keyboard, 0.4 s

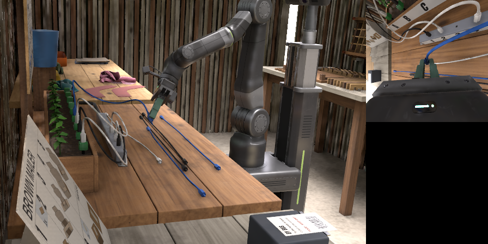R -86 347 1414, -33 73 -60, -30 52 80, 12. Base. Camera 1275, 1 25 97, 100 -5 0

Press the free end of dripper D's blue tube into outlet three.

> a65 f17 w39 i14 q11 j21 x11
